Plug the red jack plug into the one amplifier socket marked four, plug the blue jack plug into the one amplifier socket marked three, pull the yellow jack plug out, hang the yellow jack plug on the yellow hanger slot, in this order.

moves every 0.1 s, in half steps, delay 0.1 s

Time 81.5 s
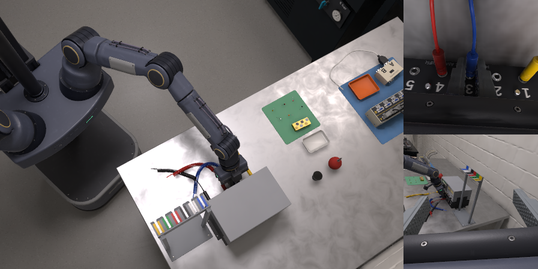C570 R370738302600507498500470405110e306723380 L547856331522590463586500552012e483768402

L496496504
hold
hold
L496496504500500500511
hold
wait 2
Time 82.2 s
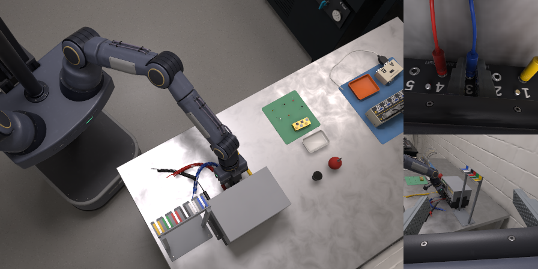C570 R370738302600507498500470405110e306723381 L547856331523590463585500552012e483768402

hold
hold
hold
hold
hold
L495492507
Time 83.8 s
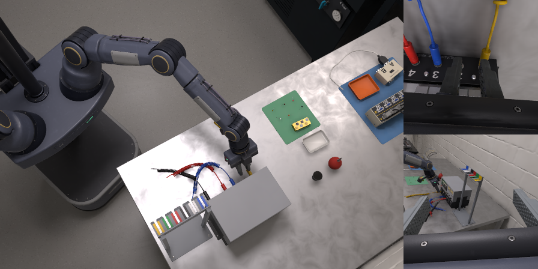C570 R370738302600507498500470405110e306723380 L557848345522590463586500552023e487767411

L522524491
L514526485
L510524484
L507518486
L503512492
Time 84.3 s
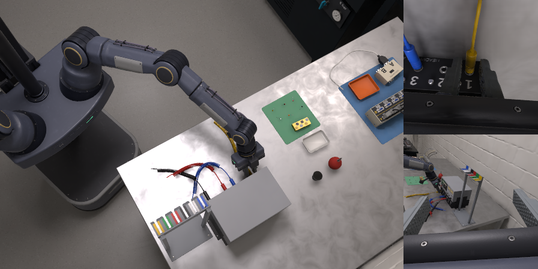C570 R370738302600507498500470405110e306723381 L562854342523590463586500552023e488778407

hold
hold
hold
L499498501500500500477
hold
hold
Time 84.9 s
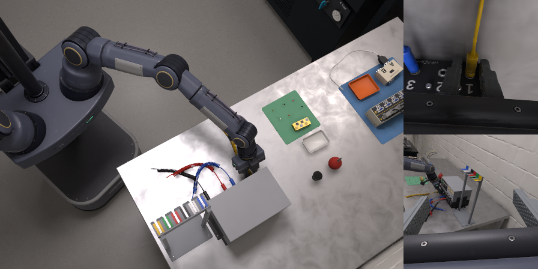C570 R369738302600507498500470405110e306723381 L563855341523590463585500552022e488779406

hold
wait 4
L497498503
L495498507
L492498512
L487498519
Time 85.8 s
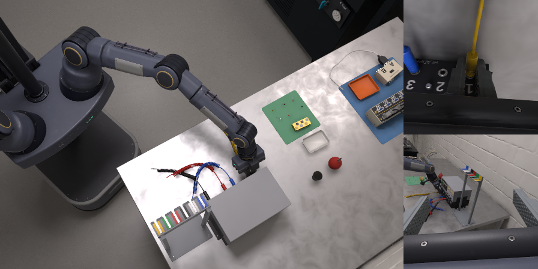C570 R370738302600507498500470405110e306723381 L563855341523590462585500552012e488777407

L480498529
L475498538
L473498542
L476500537
L484500525
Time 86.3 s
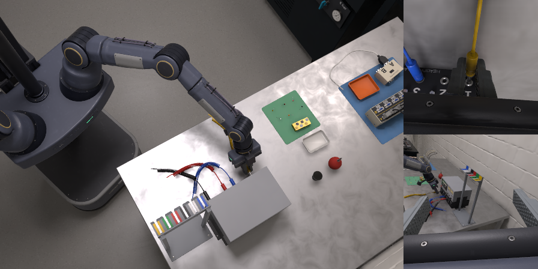C570 R369738302600507498500470405110e306723381 L558855349523590462585500552012e488769414

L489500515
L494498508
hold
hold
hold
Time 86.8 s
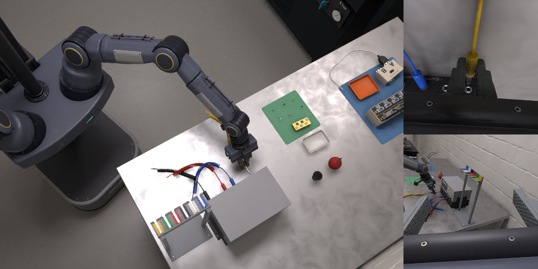C570 R369738302600507498500470405110e306723381 L557856351523590463586500552012e488767416

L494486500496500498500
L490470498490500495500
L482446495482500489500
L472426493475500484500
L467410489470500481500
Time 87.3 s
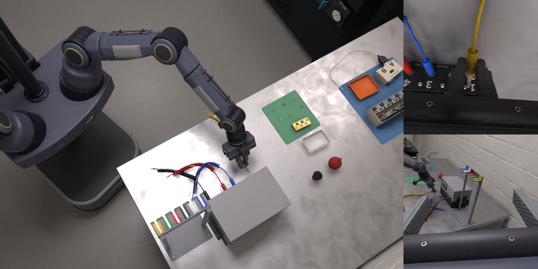C570 R370738302600507498500470405110e306723381 L553846350529583453585500552013e485757423

L464408489468500482500
L463406488467500481500
L463406488467500481500
L461410483468500482500
L456410480467502481500
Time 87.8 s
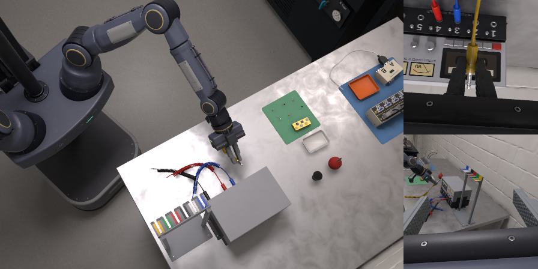C570 R370738302600507498500470405110e306723380 L544822346542561432585500553012e480745439

L451416474469502480500
L448420471470500481500
L443426462468500482500
L440432459470500484500
L435436456471502483500
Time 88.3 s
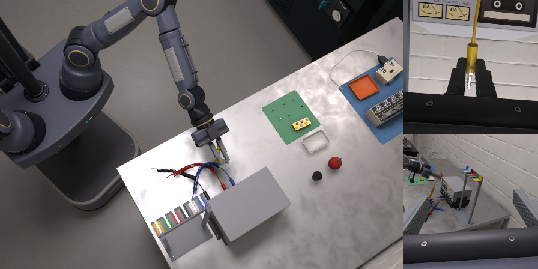C570 R369738302600507498500470405110e306723380 L530802338549533420585500552012e477743448

L428436449470502481500
L425444446471500483500
L423448440471500483500
L420448437471500483500e517520450
L420450440471500483500e519526443
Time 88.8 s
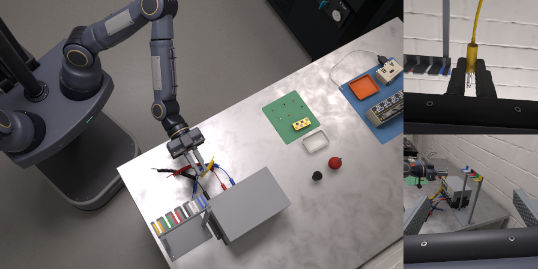C570 R369738302600507498500470405110e306723380 L511788323552504415585500552012e479745441

L417450440471500483500e518528433
L420450440471500483500e515528426
L419452441473500484500e511532418
L420452443473500484500
L423452443474500483500
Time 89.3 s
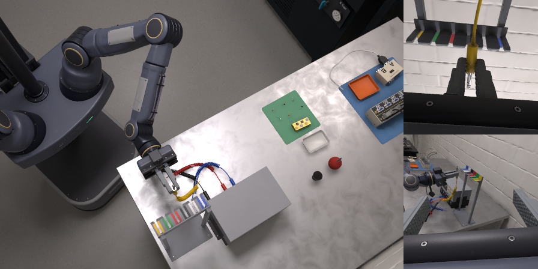C570 R369738302600507498500470405110e306723380 L491775307551475417585500552012e483753421

L423454443474500483500
L442462450478500487500
L463472455484500490500
L491484463492500494500
L506492471
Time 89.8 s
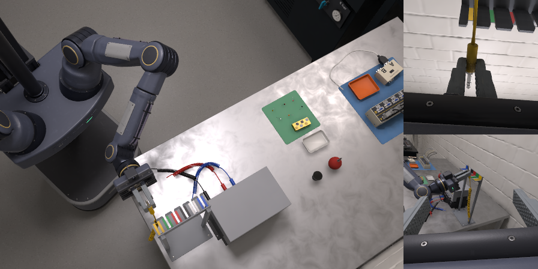C570 R369738302600507498500470405110e306723380 L478767294547457423585500552012e480758403

L511496479
L506498489e503512495
L503498497e504510499
L501500501e501506499
Le499500499
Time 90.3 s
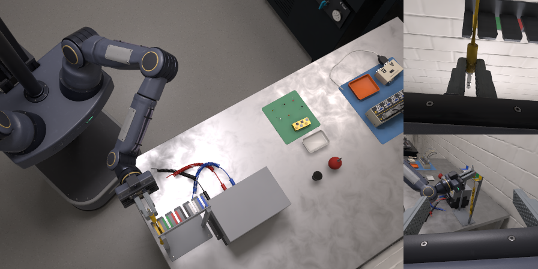C570 R369738302600507498500470405110e306723380 L480767290547457423585500552012e480760402

hold
hold
hold
hold
hold
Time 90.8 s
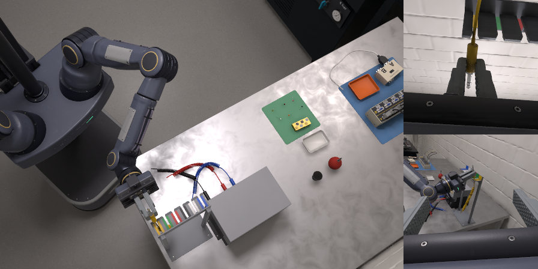C570 R369738302600507498500470405110e306723380 L480767290547457423585500552012e480760402

hold
L500498503499500499500
hold
hold
hold
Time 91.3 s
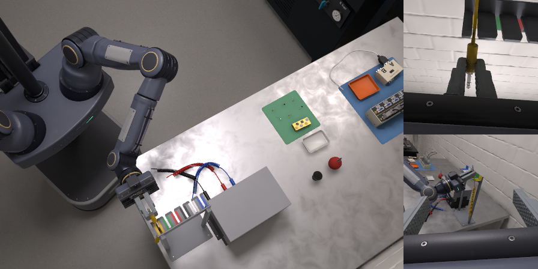C570 R369738302600507498500470405110e306723380 L480767290547456423585499552012e480761402

hold
hold
hold
L499496501503500503500
L500496500508500506500
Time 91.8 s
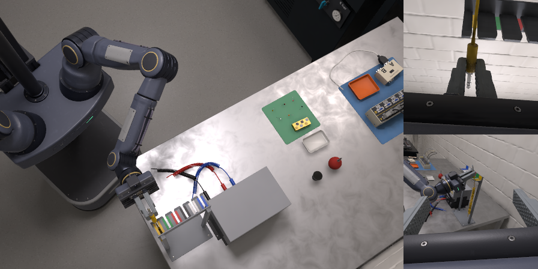C570 R369738302600507498500470405110e306723380 L480767290547457423585500552012e480760402

L501494499518500511500
L504496499525500516500
L504494496526500517500
L505496493523500514500
L508496488515500508500
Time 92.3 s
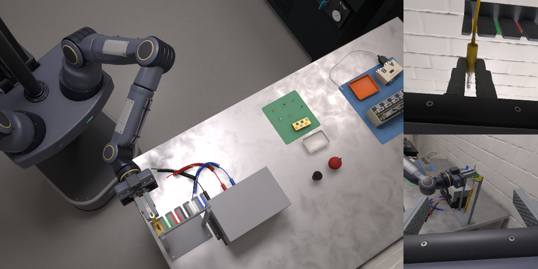C570 R369738302600507498500470405110e306723380 L481766289551478417585500552012e477751406

L512498484
L513500481
L513500481
L510502484
L508504491
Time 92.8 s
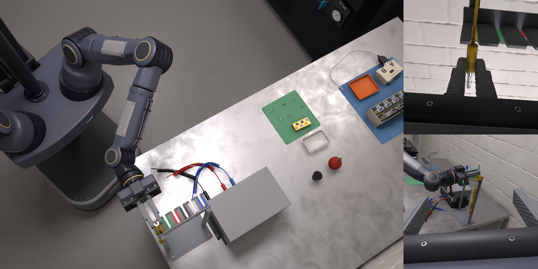C570 R369738302600507498500470405110e306723380 L484767283551482416585500552012e476752404

L503508497
L499510501
L500508503
L500504503
hold
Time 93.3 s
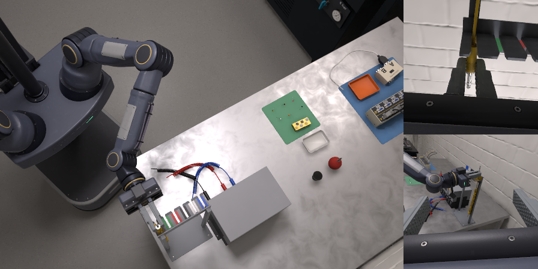C570 R369738302600507498500470405110e306723380 L485769283551481416585500552012e476754403

hold
hold
hold
L500498503500500500518
hold
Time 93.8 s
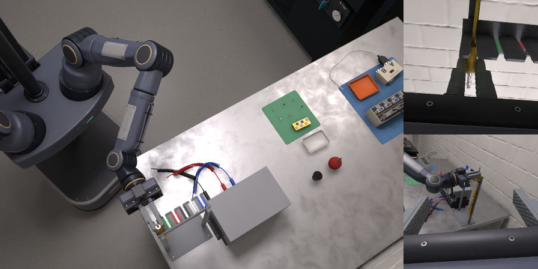C570 R369738302600507498500470405110e306723380 L485769283551482416585500552012e476754403

hold
hold
hold
hold
hold
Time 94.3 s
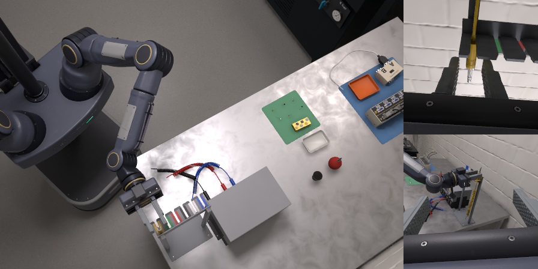C570 R369738302600507498500470405110e306723380 L485769283551482416585500552030e476754403

L497498505
L494498511
L487498522
L481498533e506494519
L476502542
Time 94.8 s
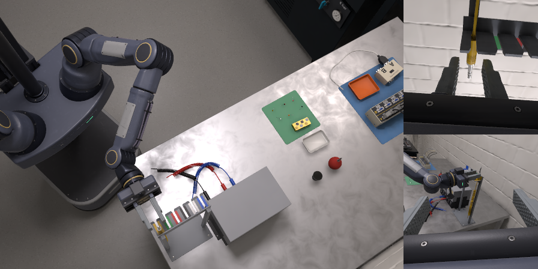C570 R369738302600507498500470405110e306723380 L483769286551482416585500552030e477752405

L473508548
L468514552
L468522555
L467528556
L468528555
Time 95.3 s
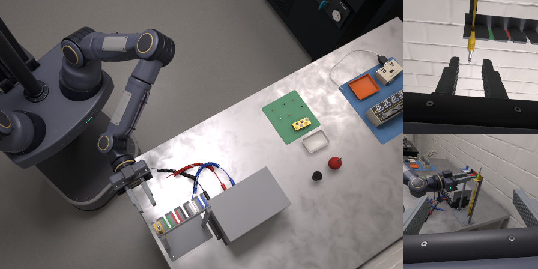C570 R369738302600507498500470405110e306723380 L475774299551482416585500552030e478750411

L472524546e508504512
L476518537e508508506
L484514527
L490510519
L495504510
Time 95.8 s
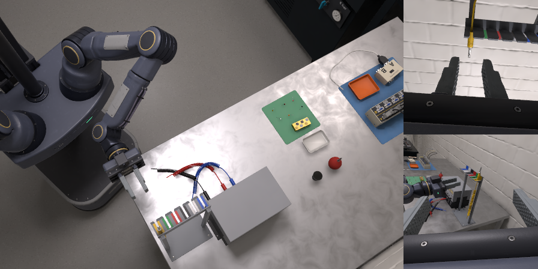C570 R369738302600507498500470405110e306723380 L470779308551482416585500552030e479751413

hold
L497498503
hold
hold
hold
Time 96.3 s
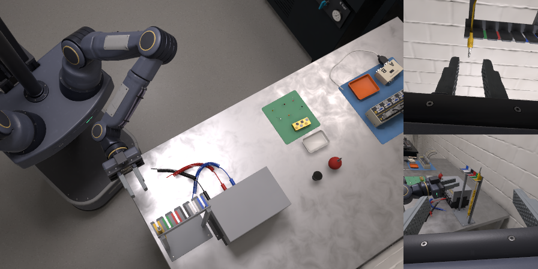C570 R369738302600507498500470405110e306723380 L469779308551482416585500552030e479751412

hold
hold
hold
hold
hold
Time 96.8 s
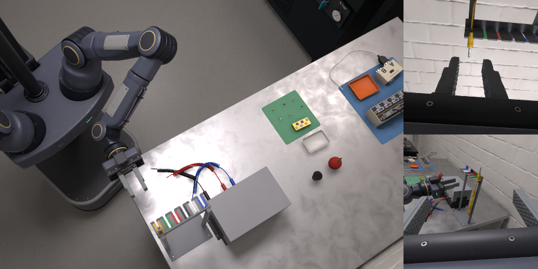C570 R369738302600507498500470405110e306723380 L469779308551482416585500552030e479751412

done
